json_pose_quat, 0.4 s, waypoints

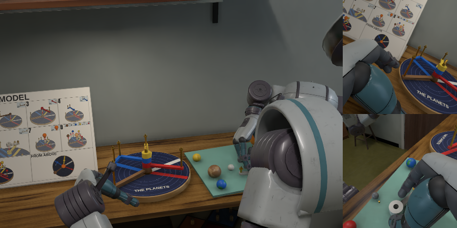R 555 65 37, -49 -19 -85, -34 94 -1, 23, tips 21 28 153, 23 88 155, 8 54 92. L 416 534 103, 47 -63 -62, -82 -57 -6, 119, tips 21 14 152, 30 -130 154, 6 -130 154. Base. Camera -573 572 757, 90 -18 -40, -20 -98 -2
{"right": {"position": [0.555, 0.065, 0.037], "rotation": [0.268, 0.162, -0.948, 0.054], "gripper": 0.023, "thumb": [0.021, 0.028, 0.153], "index": [0.023, 0.088, 0.155], "middle": [0.008, 0.054, 0.092]}, "left": {"position": [0.416, 0.534, 0.103], "rotation": [0.181, 0.790, -0.430, 0.399], "gripper": 0.119, "thumb": [0.021, 0.014, 0.152], "index": [0.030, -0.130, 0.154], "middle": [0.006, -0.130, 0.154]}, "base": [0.000, 0.000, 0.000]}

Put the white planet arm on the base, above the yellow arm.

{"right": {"position": [0.550, 0.063, 0.029], "gripper": 0.020, "thumb": [0.022, 0.030, 0.153], "index": [0.023, 0.086, 0.155]}, "left": {"thumb": [0.021, 0.013, 0.152]}}
